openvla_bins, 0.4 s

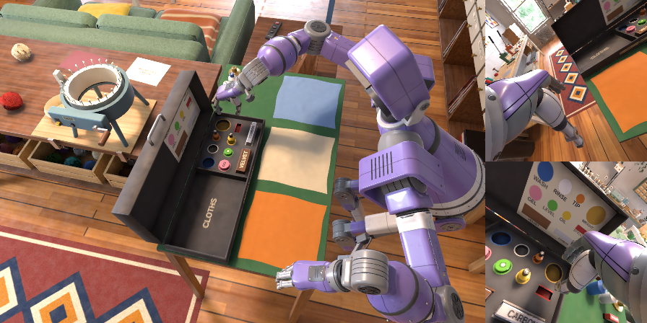R -52 -186 1277, 5 54 84, -97 -17 16, 51, tips 15 14 125, 24 80 126, 7 80 126, -10 41 66. L 155 295 859, 4 54 84, 98 13 -13, 96, tips 15 12 123, 21 -106 124, 4 -106 125, -13 -107 122. Base. Camera 1096, -4 -54 -84

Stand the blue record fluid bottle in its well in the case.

123 71 165 128 128 128 135 128 128 128 128 128 128 128 128 128 128 128 128 128 128 128 128 128 128 255 128 128 128 128 128 128 128 128 128 128 128 128 128 128 128
